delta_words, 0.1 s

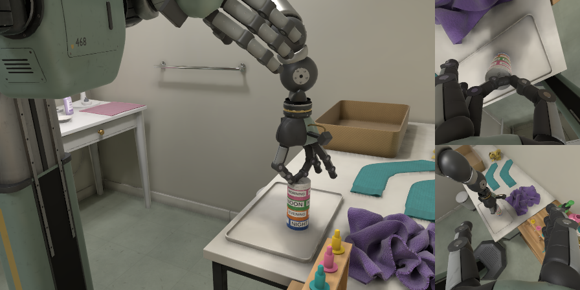R 47 28 534, 62 66 42, 48 10 -87, 126, tips 0 -75 145, 23 74 147, 0 74 147, -23 74 147. L 163 340 737, 0 100 -2, -92 0 -40, 0, tips 0 11 139, 23 -87 141, 0 -2 139, -23 -82 143. Camera 473, -1 33 95, 100 4 0

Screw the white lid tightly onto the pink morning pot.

R right 0 tipaway 0 L left 1 up 4 near 2 tipaway 0 open 1t500507506i500485489m500487508r500480486
